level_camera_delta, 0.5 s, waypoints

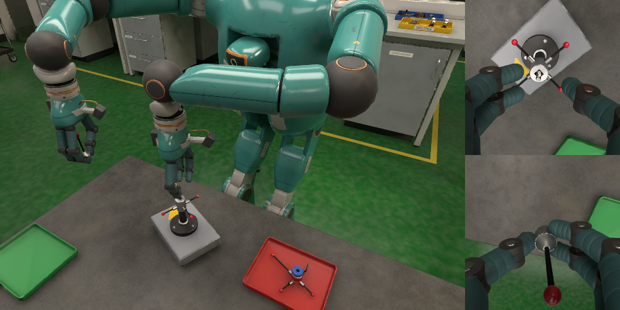R -341 407 566, 0 100 0, -19 0 -98, 10, tips 0 -14 145, 12 14 146, -12 13 146. L -115 438 495, 1 100 0, -13 1 -99, 34, tips 0 26 145, 12 -25 147, -12 -25 146. Base. Camera 613, 0 59 81, 100 1 0

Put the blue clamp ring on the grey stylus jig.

R500500500500500500490t500510496i500492497m500491496 L604500453500500500506t500503500i500496500m500497500 B500500500
